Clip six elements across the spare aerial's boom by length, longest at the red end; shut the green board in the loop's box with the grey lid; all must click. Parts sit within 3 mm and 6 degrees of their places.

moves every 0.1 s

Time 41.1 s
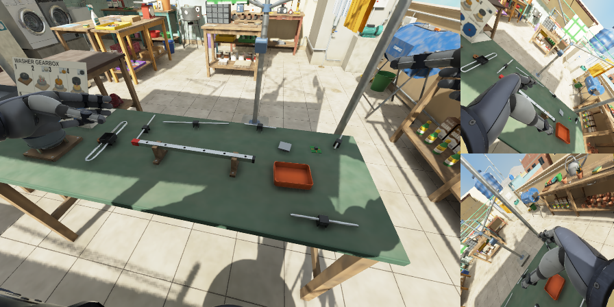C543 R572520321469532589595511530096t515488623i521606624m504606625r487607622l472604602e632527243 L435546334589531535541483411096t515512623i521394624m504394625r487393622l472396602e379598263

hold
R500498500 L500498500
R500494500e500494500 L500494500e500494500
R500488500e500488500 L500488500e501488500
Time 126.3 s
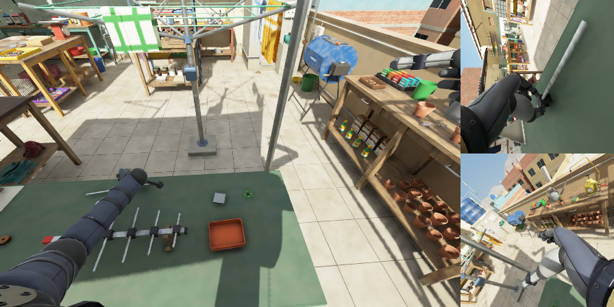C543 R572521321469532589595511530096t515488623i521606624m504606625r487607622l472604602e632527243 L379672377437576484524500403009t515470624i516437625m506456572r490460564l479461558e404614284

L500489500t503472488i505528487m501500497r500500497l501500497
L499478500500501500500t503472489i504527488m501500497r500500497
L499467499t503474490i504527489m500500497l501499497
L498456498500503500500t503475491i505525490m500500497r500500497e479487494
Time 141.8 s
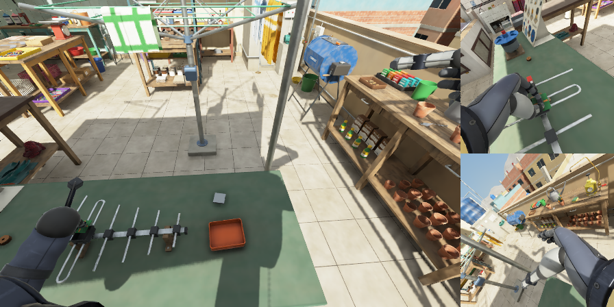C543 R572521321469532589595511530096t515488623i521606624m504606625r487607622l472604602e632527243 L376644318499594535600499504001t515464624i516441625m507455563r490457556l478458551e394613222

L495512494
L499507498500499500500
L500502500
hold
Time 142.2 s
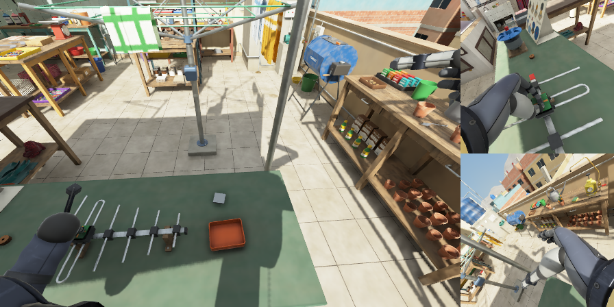C543 R572521321469532589595511530096t515488623i521606624m504606625r487607622l472604602e632527243 L374647316498594535600500507001t515464624i516441625m507455563r490457556l478458551e396614221

hold
hold
L501501500499498500500
L501502500499497500500e498500504
L500505500
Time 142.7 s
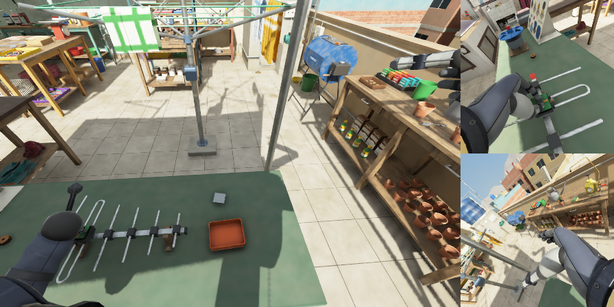C543 R572521321469532589595511530096t515488623i521606624m504606625r487607622l472604602e632527243 L375648316497594534600500509001t515464624i516441625m507455563r490457556l478458551e395614222

L500508499
L500509499
L500508500
L500505500
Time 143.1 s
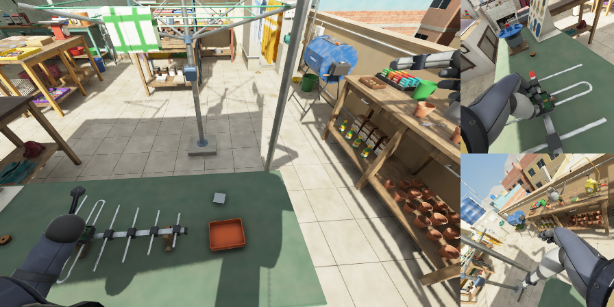C543 R572521321469532589595511530096t515488623i521606624m504606625r487607622l472604602e632527243 L375651316497594534600500509001t515464624i516441625m507455563r490457556l478458551e396614221

L500502500
Lt502489496
hold
Lt501492498i501508498
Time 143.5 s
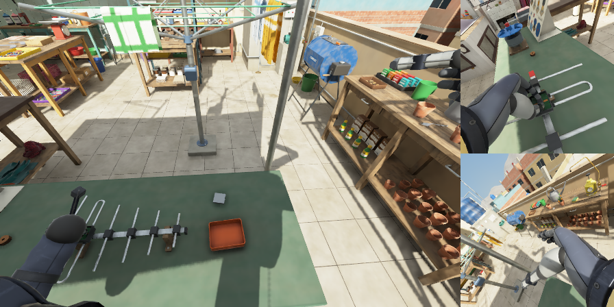C543 R572521321469532589595511530096t515488623i521606624m504606625r487607622l472604602e632527243 L375652316497594534600500510001t516464624i516441625m507455563r490457556l478458551e396614221

Lt500497499i500503499
Lt500501500i500499500
Lt500502500i500498500
Lt500502500i500498500
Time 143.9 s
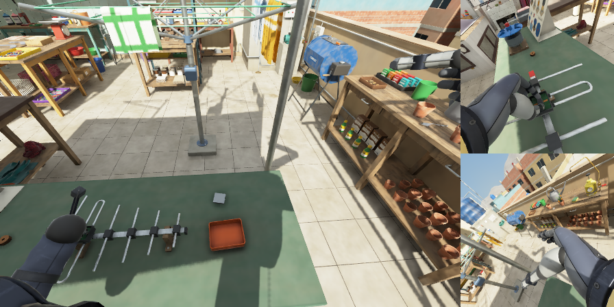C543 R572521321469532589595511530096t515488623i521606624m504606625r487607622l472604602e632527243 L374652316497594534600500510004t515466624i516439625m507455563r490457556l478458551e396614221

hold
Lt500502500m500500501r500501501l500500501
Lt500503500m500502504r500502504l501502503
Lm500503505r500501503l500501502
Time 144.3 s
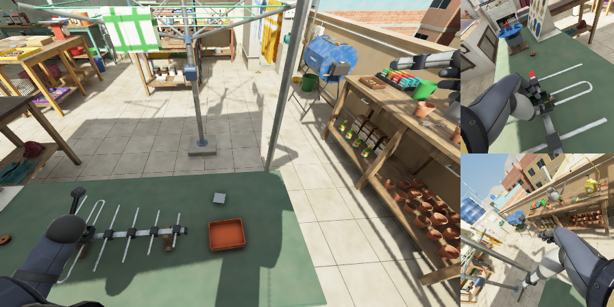C543 R572521321469532589595511530096t515488623i521606624m504606625r487607622l472604602e632527243 L374652316497594534600500510005t515467624i516438625m507456565r490458558l478459553e396614221

Lr500501502
Lt500503501m500500502r500500502l500500502
Lm500500502
L501498500r500500502
L501495500t500503501i499499501m500499502r500500502l500500501
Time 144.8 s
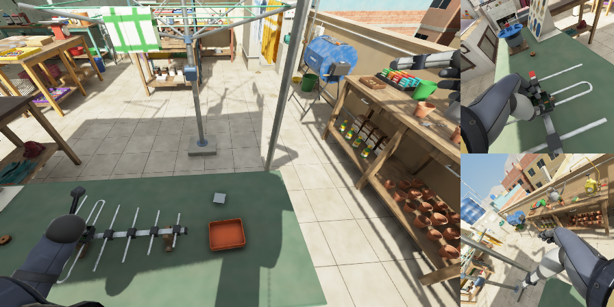C543 R572521321469532589595511530096t515488623i521606624m504606625r487607622l472604602e632527243 L375651316497594534600500510005t515468624i516438625m507458569r490459561l478460555e396614221

L500489500t500504500
L501485501t500502500l500500501
L504480507t500499500m500500502r500500502l500500501
L509478515501501500500t500499500l500500502e492500518
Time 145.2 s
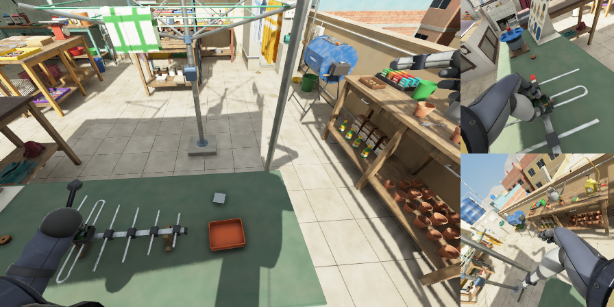C543 R572521321469532589595511530096t515488623i521606624m504606625r487607622l472604602e632527243 L376644318497594534600500509008t515470624i515437626m507457571r490459563l478460557e395614224

L517479527503502500500m500500502r500500502e492503530
L526482536503502501500t500503500i500497500m499500502e496507540
L532486540504503501500t500511500i500489499r500501501e501509544
L536490540504503500500t500519500i500481499m500499502r500501501l501501501e506509543
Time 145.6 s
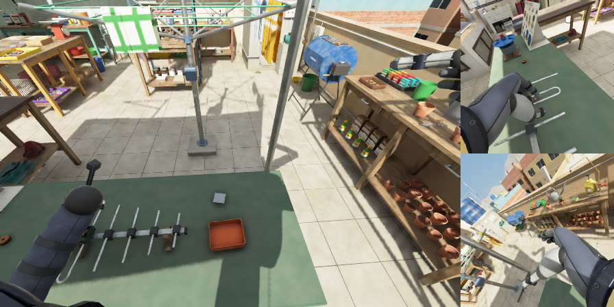C543 R572521321469532589595511529096t515488623i521606624m504606625r487607622l472604602e632527243 L387637333497592539600500506017t515476625i515431625m506457573r490459565l478460558e393617239

L538494537504503500500t500520500i500479500e510510541
L541496535504503500500t500514500i500486500r500500501e515510539
L543499531504503500500r500500501l501501501e519511535
L545500529505503499500e522511532
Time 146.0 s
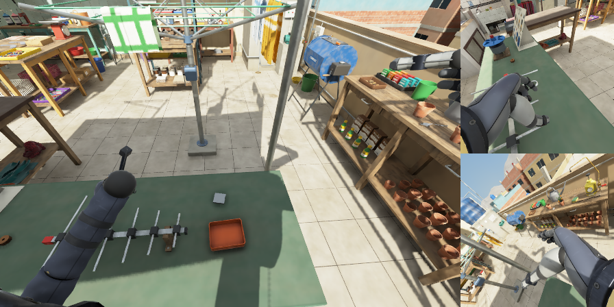C543 R572521321469532589595511529096t515488623i521606624m504606625r487607622l472604602e632527243 L405635348499590544600501502043t515493625i515413625m507456574r490460566l479461559e400621256

L547502526505503499500e525511529
L549503524504503500500e528510526
L550504520504504500500e529509523
L551506516504503499500e530509519
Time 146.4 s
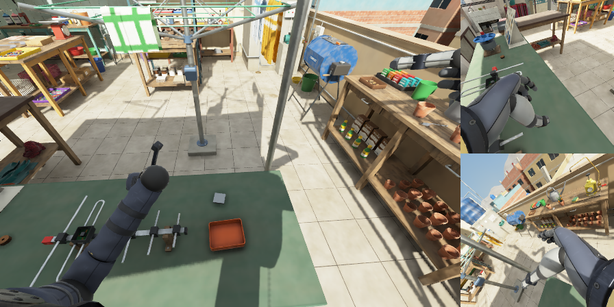C543 R572521321469532589595511529096t515488623i521606624m504606625r487607622l472604602e632527243 L426637357501587550600500497044t515494625i515413625m507456574r490460566l479461560e411625268

L552508512504503499500e531508515
L553508510504503500500e532507512
L553510507504503500500e532507509
L552513503504503499500e531507505
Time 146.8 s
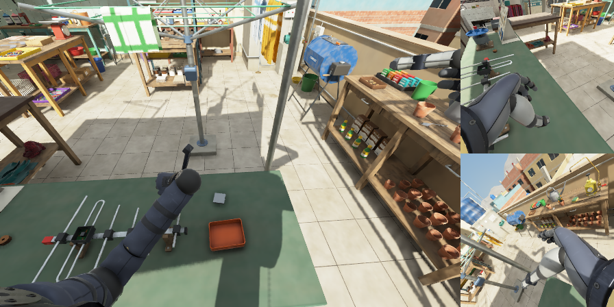C543 R572521321469532589595511529096t515488623i521606624m504606625r487607622l472604602e632527243 L449641361503584554600500493044t515494625i515413625m507456574r490460566l479461560e425628274

L552515500504503499500e530507501
L551517497504503499500e530506499
L549521494504503500500e528505496
L547525491504503500500e527504494
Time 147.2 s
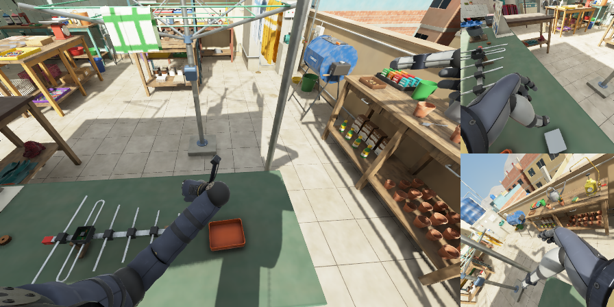C543 R572521321469532589595511529096t515488623i521606624m504606625r487607622l472604602e632527243 L470649360506581559599501489044t515494625i515413625m507456574r490460566l479461560e438631273

L544530490503502499500e525504492
L538534489502502499500
L527535491502502499500
L516532494
